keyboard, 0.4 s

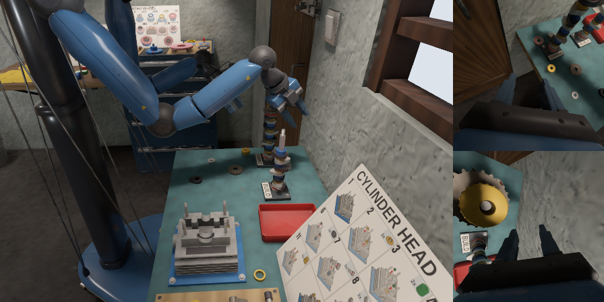R 216 388 792, 55 83 12, 74 -55 40, 43. L 29 452 1021, 56 74 -36, -54 0 -84, 50. Base. Camera 589, -1 54 84, 100 2 0

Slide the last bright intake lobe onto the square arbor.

R> f9 L> d1 f8
